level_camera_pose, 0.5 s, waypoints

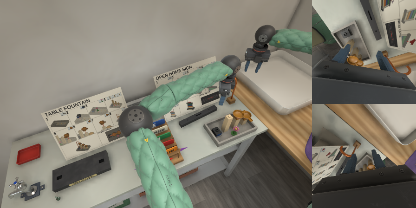R 495 675 814, 0 100 -3, 96 0 -27, 45. L 293 713 648, 0 100 -1, 24 1 97, 79. Camera 924, -6 75 66, 100 8 0
R624669454500600497596500473045 L573678412500600499524501597079

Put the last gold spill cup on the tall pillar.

R612672451501600496595500530045 L528664429500600500547500588082
